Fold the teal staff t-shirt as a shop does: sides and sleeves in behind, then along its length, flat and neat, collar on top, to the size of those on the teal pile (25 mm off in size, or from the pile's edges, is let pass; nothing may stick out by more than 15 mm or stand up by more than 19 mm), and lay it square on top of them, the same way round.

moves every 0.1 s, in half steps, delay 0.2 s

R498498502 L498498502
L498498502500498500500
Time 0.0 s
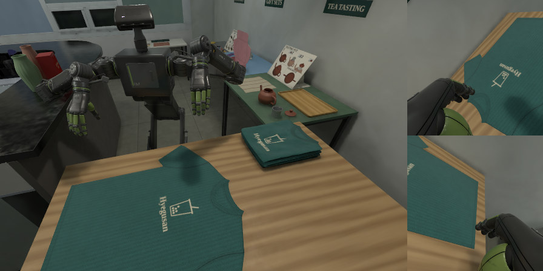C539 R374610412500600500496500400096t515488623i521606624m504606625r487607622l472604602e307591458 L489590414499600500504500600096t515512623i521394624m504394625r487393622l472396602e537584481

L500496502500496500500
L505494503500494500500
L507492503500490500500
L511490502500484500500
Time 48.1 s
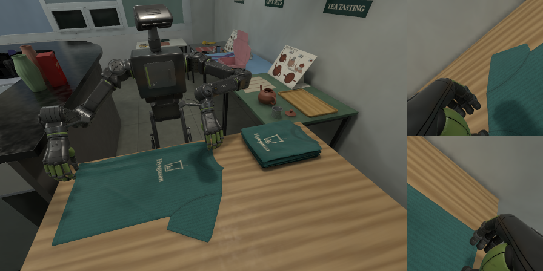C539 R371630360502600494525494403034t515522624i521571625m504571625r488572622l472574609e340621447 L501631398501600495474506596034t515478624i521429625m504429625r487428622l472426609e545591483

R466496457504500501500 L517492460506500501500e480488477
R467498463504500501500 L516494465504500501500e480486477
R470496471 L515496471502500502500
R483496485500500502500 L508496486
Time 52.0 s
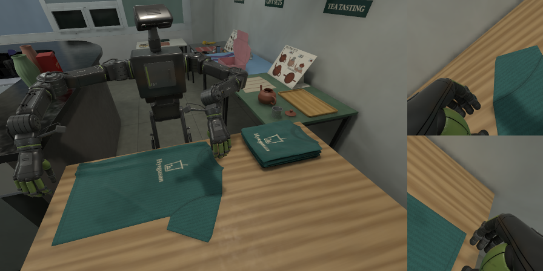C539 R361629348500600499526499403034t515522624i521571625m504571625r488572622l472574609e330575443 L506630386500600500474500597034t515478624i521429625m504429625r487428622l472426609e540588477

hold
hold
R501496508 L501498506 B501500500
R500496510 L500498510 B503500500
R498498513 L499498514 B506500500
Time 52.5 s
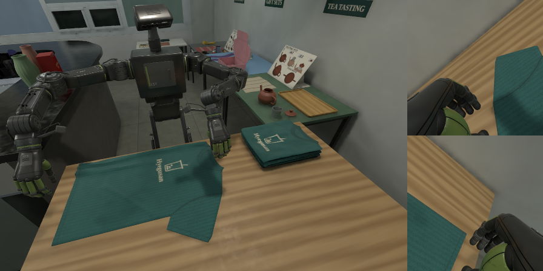C539 R361630348500600499526499403034t515522624i521571625m504571625r488572622l472574609e329575444 L506630386500600500474500597034t515478624i521429625m504429625r487428622l472426609e540588477

R497498517 L499500516 B508500500
R495498519 L497500519 B510500500
R496498523 L496498523 B511500500
R495496527 L495498527 B512500500
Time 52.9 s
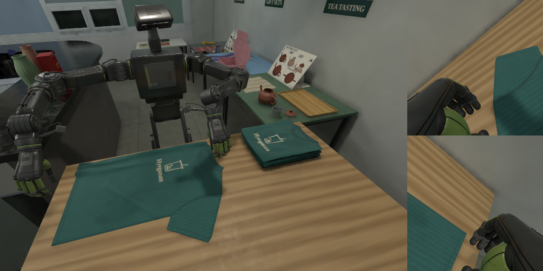C539 R361630348500600499526499403034t515522624i521571625m504571625r488572622l472574609e327575443 L506630386500600500474500597034t515478624i521429625m504429625r487428622l472426609e542588475

R495496531 L495498529 B514500500
R493496532 L493498532 B515500500
R493498530 L493498530 B515500500
R495498531 L495498531 B515500500
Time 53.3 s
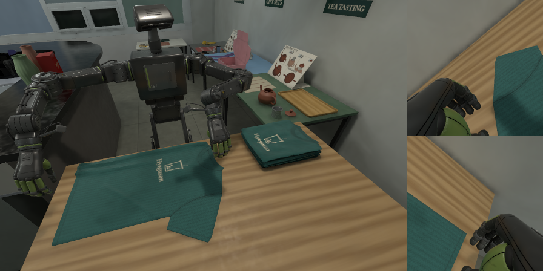C539 R360630348500600499525499403034t515522624i521571625m504571625r488572622l472574609e324575442 L506630386500600500474500597034t515478624i521429625m504429625r487428622l472426609e546589472

R496496533 L493498532 B516500500
R493496532 L493498532 B515500500
R493496530 L493498530 B514500500
R495496527 L493498530 B513500500
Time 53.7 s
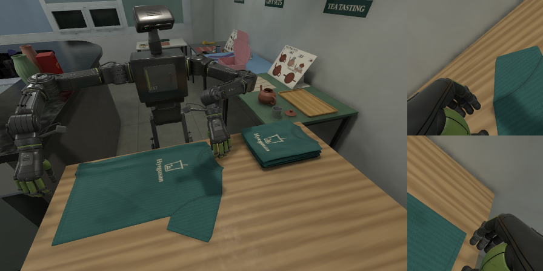C539 R361630348500600499525499403034t515522624i521571625m504571625r488572622l472574609e321576440 L506630386500600500474500597034t515478624i521429625m504429625r487428622l472426609e551589469

R494496525 L497498527 B512500500
R496498523 L498500523 B511500500
R498496521 L497500519 B509500500
R499496514 L497498515 B507500500
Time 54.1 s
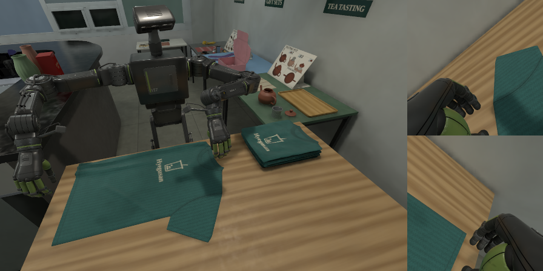C539 R360630348500600499526499403034t515522624i521571625m504571625r488572622l472574609e319577439 L506630386500600500474500597034t515478624i521429625m504429625r487428622l472426609e554590466

R500496512 L498496513 B505500500
B503500500
L501498504
R501498504
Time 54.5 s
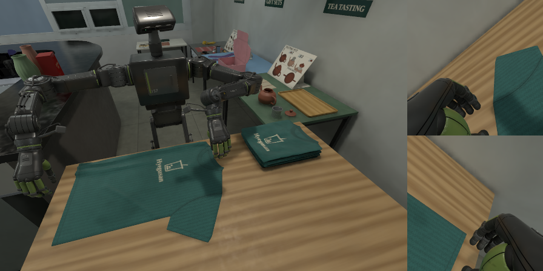C539 R361630347500600499526499403034t515522624i521571625m504571625r488572622l472574609e318578439 L506630386500600500474500597034t515478624i521429625m504429625r487428622l472426609e555590465

hold
hold
hold
R502504502 L502506502
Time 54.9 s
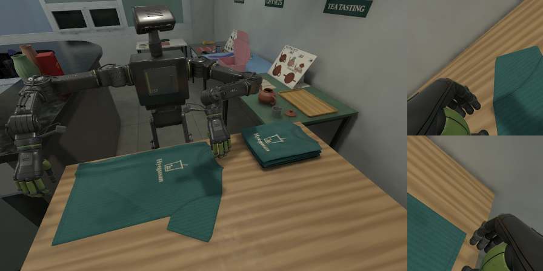C539 R361630348500600499526499403034t515522624i521571625m504571625r488572622l472574609e318578439 L506630386500600500474500597034t515478624i521429625m504429625r487428622l472426609e555590465

R502514502 L502516502
R502526502 L502528502
R500538500 L504538501
R500550500 L504550501
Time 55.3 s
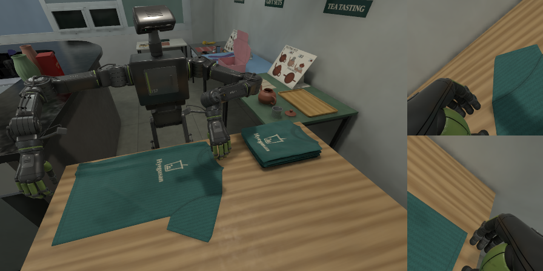C539 R361633348500600499526499403034t515522624i521571625m504571625r488572622l472574609e319578439 L506633386500600500474500597034t515478624i521429625m504429625r487428622l472426609e555591465

R502556500 L504558499
R502560498 L504564499
R502562498 L504564499
R502562500500500500500 L504562499e494524501
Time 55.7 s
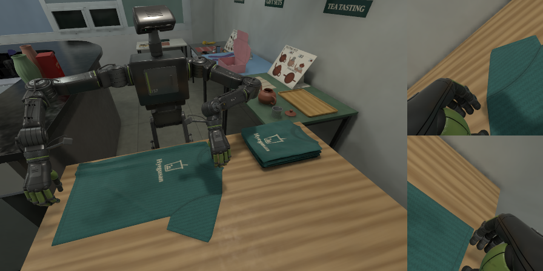C539 R361646347500600500526500403034t515522624i521571625m504571625r488572622l472574609e320581437 L507646385500600500474500597034t515478624i521429625m504429625r487428622l472426609e554598466

R502558500 L502560500e494520499
R502550500 L504554501
R500542500 L502544502500500500500
R502528500 L502530502
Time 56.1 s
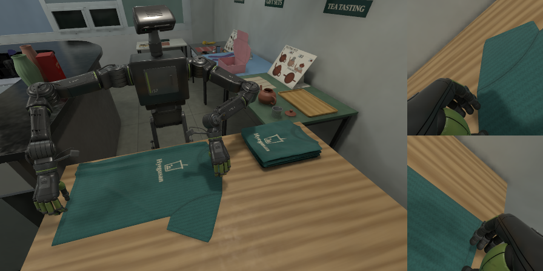C539 R361659346500600500526500403034t515522624i521571625m504571625r488572622l472574609e322585434 L507660385500600500474500597034t515478624i521429625m504429625r487428622l472426609e553603466

R502518500e510500486 L502520502
R500508502
L500500502
hold
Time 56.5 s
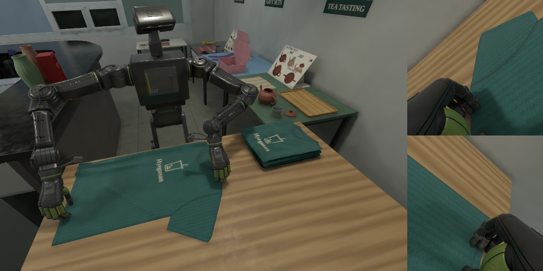C539 R361665346500600500526500403034t515522624i521571625m504571625r488572622l472574609e323585432 L508665385500600500474500597034t515478624i521429625m504429625r487428622l472426609e553606466

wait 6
R502504502 L501504504
R502508502 L501510504
R500506502
hold
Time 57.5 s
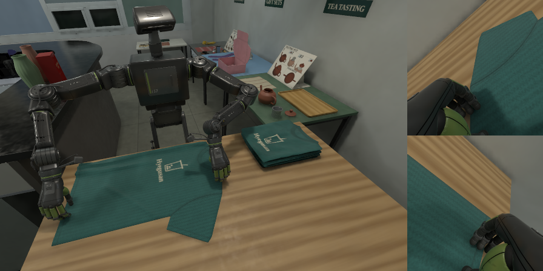C539 R361666346500600500526500403034t515522624i521571625m504571625r488572622l472574609e324586431 L507666385500600500474500597034t515478624i521429625m504429625r487428622l472426609e552606466

L502498502
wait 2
R502500502 L500502502
R502502502 L500504502
hold
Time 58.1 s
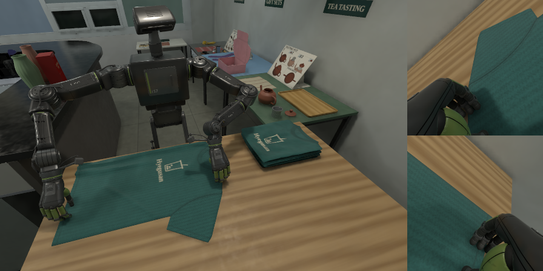C539 R361666346500600500526500403034t515522624i521571625m504571625r488572622l472574609e324586431 L507667385500600500474500597034t515478624i521429625m504429625r487428622l472426609e552606466

Rt500501500
Li500499500
R501502504
hold
Rt501501500 Lt499500501
R500504502 L502504502i500499501
R500506502t501501500i500500501 L502506502
hold
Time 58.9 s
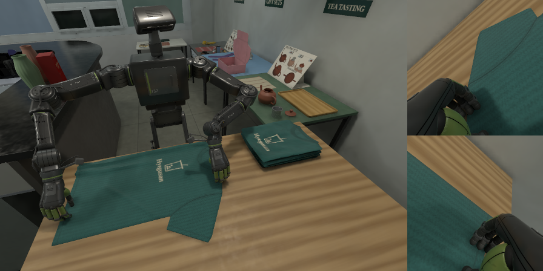C539 R361667346500600500526500403035t515522624i521571625m504571625r488572622l472574609e324586431 L507667385500600500474500597034t515478625i521429625m504429625r487428622l472426609e552607466

hold
Ri500501500m500500501 Lm501499500
Rt501502500 Lt500499500
Rt501506500i500494500m500495501r500494500l500495500 Lt500493500i500506500m500504501r500505500l500504500
R501508504m500494500 L501508504
R499508506i500494500m500494500r500494500l500495500 L501508506t500493500i500507500m499505500r500505500l500505500
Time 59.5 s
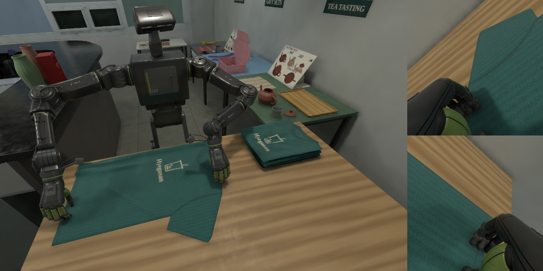C539 R361666346500600499526499403032t515523625i521570626m504570626r488571622l472573609e324586431 L507667385500600500474500597032t515477625i521430626m505429625r487429622l472427609e552607466

R498508511t500505500i500493500m500494500r500494500l500495500 L499508508t500493499i500507499m500506499r500505500l500505500
R498508511t500505500i500493500m500494500r500494500l500494500 L500508510t500493499i500507499m500506499r500505500l500505500
R497508509t500505500i500492500m500494500r500494500l500494500 Lt501493500i500506500m500505500r500505500l500506500
R497508509t500505500i500492499m500494500r500494500l501494500 L501506508t501495500i500505500m500504500r500505500l500506500
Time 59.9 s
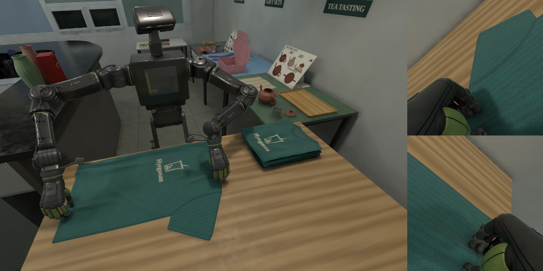C539 R361666346501600499526499403019t515528625i521562626m504562626r488562622l472565609e324586432 L507667386500600500475500597017t514470625i521438625m504437625r487436622l472433609e552607467

R497508509t500506500i500491499m500494500r500494500l501494500 L501506508t500495500i500505500m500505500r500505500l500506500
R498508511t500506500i500492499m500494500r500494499l500494500 L499506508t500493499i500507499m500505500r500505500l500506500
Rt500506499i500493499m500494499r500494499l500494500 L499506508i500507499m500505500r500505500l500506500
R497508509t501507499i500493498m500494499r500495500l500494500 L499506508t500494500i500507500m500505500r500505500l500506500
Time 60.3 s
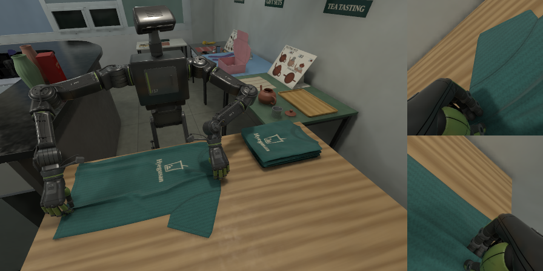C539 R361666347501600499526499403006t514533625i521554626m504555626r488555622l472558609e323586432 L507667386500600500474500597007t515464625i521443626m504442625r487442622l472441610e553607467

R496508509t501502499m500494499r500496500l500494500 L500506510t500495500i500506500m500505500r500505500l501506500
R496506509i500498499m500497500r500495500l500495500 Lt500494500i500507499m500506500r500505500l501506500
R497506509t501514495i499492497m501498498 Lt500492499i500507498m500506499r500505500
Rt503526490i498486494m501496497 Lt500497499i499504499m500507499r500505500
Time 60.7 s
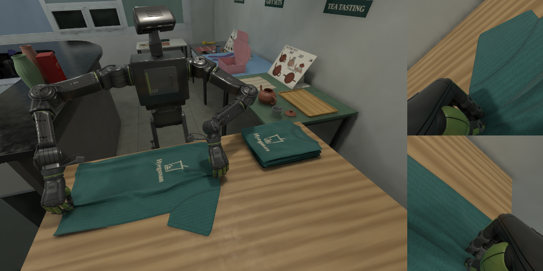C539 R361666348501600499526499403000t515535624i522551625m504549625r488549622l472550610e322586433 L507667387500600499474501597000t515461626i522447626m504446626r487448622l472448610e553607468

Rt504534484i497481491m501493495 Lt501489496i499508497m501504498
L501508506t502475490i498515494m501507496
Lt504463482i498520491m501509494
Rt504532484m500492496 Lt504461480i497521490m501510494
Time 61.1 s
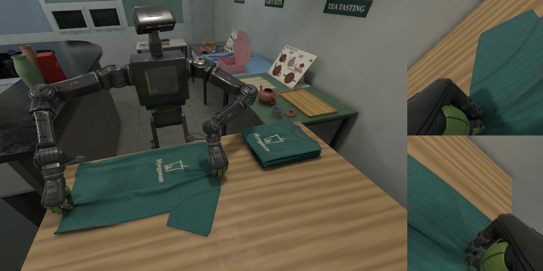C539 R360667348501600499526499403000t515538624i522550626m505550625r488547622l472549610e322586433 L507667387500600500475500597000t515462626i522450626m504449626r487453622l473451610e553607468

hold
Rt504532484
Ri497480491
Lm500510495
Rt504533484m501492496
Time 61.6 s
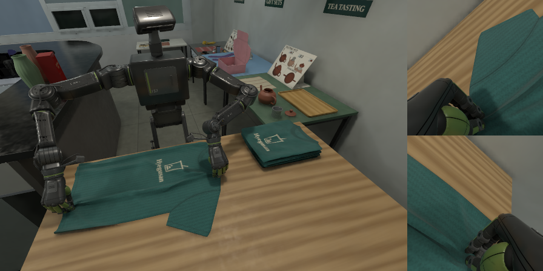C539 R360667348501600499526499403000t515538624i522550626m504549625r488547622l472549610e322586433 L507667388500600500474500597000t515461625i521449626m505449625r487453622l473451610e553607468

Rm501491496
hold
Ri499480490
R497498505502500502500 L501500506
R497488507 L499488508502500500500
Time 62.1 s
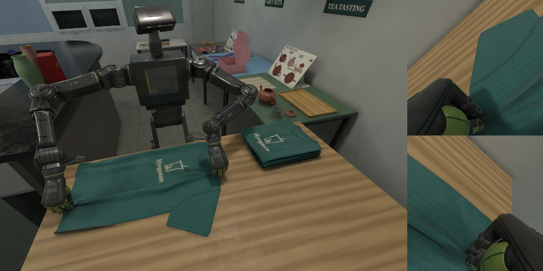C539 R361667349501600500526499403000t514538624i520550626m505549625r488547622l472549610e322586433 L507667388500600500474500597000t515461625i521449626m503450625r487453622l473451610e553607468

R496470509502500502500i498479490 L500470510504500501500
R496448513502500502500 L499450514
R497438517504500501500 L499440518504500501500t506474485e510468500
R497438517504500501500 L499440518e508466499
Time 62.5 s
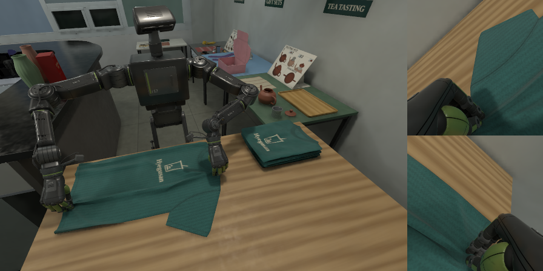C539 R360663350500600502526502403000t515539624i521551626m505549625r488547622l472549610e320584436 L506663389499600502474498597000t513450622i521453624m503450625r487453622l473451610e554604468

R498448513504500501500 L500450512504500501500
R499462508 L499464508t503504502i500499500m501500500r500498500
R499478506 L499478506i500498500r500496500l500497500
R501488504 L501490504t504492497i499505498m501504498
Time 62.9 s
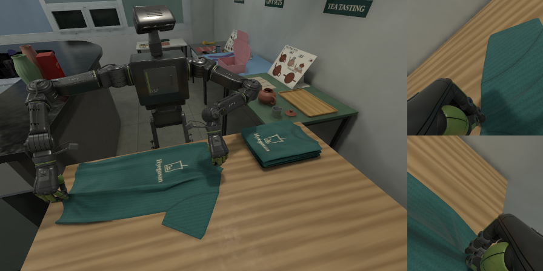C539 R359651353499600504525505403000t515539624i522551626m505549625r488547622l472549610e318582439 L506651392499600505474495597000t513450622i521453624m503450625r487453622l473451610e556599468

Lt504486494i498509496m501506497
Lt503492496i499506498m500504498
Lt502500499i500501500m500502499
Lt501506501i501498501m500501500
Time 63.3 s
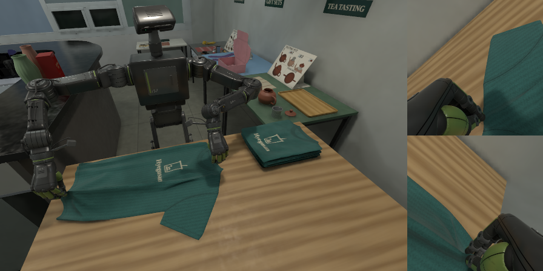C539 R359649353499600505525505403000t515539624i522551626m505549625r488547622l472549610e318582440 L506649392499600505474495597000t512450622i521452625m503449626r487449622l473448610e556598468

Lt501505501i501498501
Lt500505501m500500501
Lt500504500
Li501498500
Lt500503500
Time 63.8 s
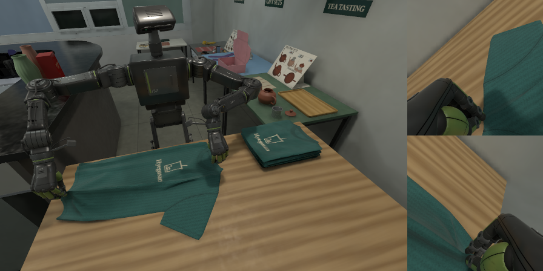C539 R359649353499600505525505403000t515539624i522551626m505549625r488547622l472549610e318582440 L506649392499600505474495597000t512452622i522451625m503449626r487449622l473448610e556598468

Lt500502500i502497501m499499500
R502500502 L500502500t499506501i503492503m499495501r500496500l499496500
R502506500 L500506498t499520503i503480505m498482504r499485501l498487502
R503516495 L501514492t499534502i503467504m498473502r500473501l497474501
